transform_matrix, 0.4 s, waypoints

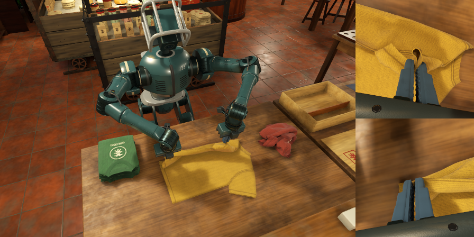R 469 -141 867, -41 0 -91, 1 100 -1, 4. L 515 137 910, -19 -1 -98, 0 100 -1, 5. Base. Camera 1102 -277 1691, -70 22 -68, 32 95 -2
right matrix: -0.913 0.015 -0.408 0.469 0.015 1.000 0.001 -0.141 0.408 -0.005 -0.913 0.867; gripper: 0.004
left matrix: -0.982 -0.003 -0.188 0.515 -0.002 1.000 -0.009 0.137 0.188 -0.008 -0.982 0.910; gripper: 0.005
base: 0.000 0.000 0.000

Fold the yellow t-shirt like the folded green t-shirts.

right matrix: -0.839 0.006 -0.544 0.483 0.008 1.000 -0.002 -0.142 0.544 -0.006 -0.839 0.855; gripper: 0.006
left matrix: -0.965 -0.004 -0.263 0.542 -0.003 1.000 -0.002 0.139 0.263 -0.001 -0.965 0.885; gripper: 0.007
base: 0.001 0.000 0.000
